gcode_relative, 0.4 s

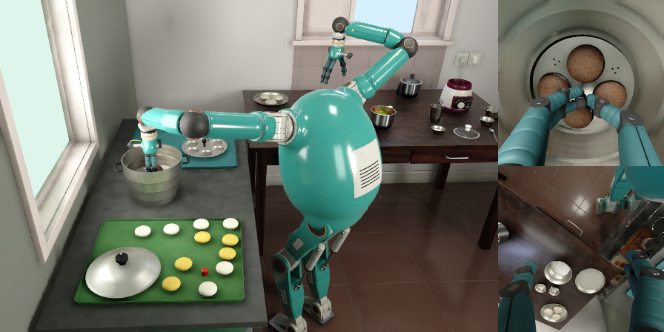R 245 -365 331, 0 0 -100, 0 100 0, 126, tips 0 -75 146, 12 74 147, -12 74 147. L 400 542 113, 0 0 -100, 81 -58 0, 6, tips 0 15 144, 12 -5 146, -12 -11 146. Base. Camera -973 1333 1046, 62 -60 -51, -68 -73 2

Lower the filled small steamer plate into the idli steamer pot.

T2 G91 G1 X-1.8 Y0.7 Z-12.9 A0.0 B0.0 C0.0 S0.0
